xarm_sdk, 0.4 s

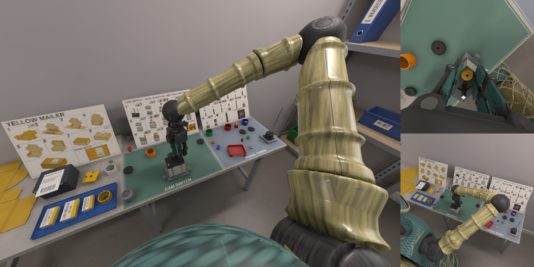R 569 -91 132, -1 1 -100, -90 -44 0, 30. Base. Camera 129 -31 637, 70 -27 -66, -36 -93 0
arm.set_servo_cartesian([568.7, -91.2, 132.2, 179.7, 0.7, -63.8])
arm.set_gripper_position(230)
base.move(0.0, 0.0, 0.0)

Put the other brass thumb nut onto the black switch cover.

arm.set_servo_cartesian([570.2, -94.7, 182.0, 179.8, 0.6, -64.3])
arm.set_gripper_position(290)
